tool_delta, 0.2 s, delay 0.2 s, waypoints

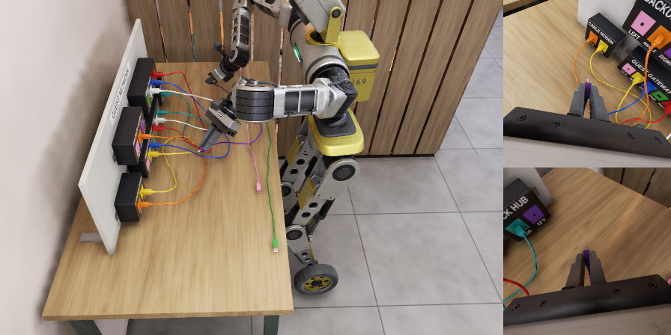R -167 970 1444, -59 71 38, 53 -1 85, 11. L -141 879 954, -57 70 -42, -59 0 81, 11. Base. Camera 1039, 0 72 70, 100 0 0

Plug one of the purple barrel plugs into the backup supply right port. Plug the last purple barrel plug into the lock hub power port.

R520470520525500476489 L527556485475500525489 B500500500
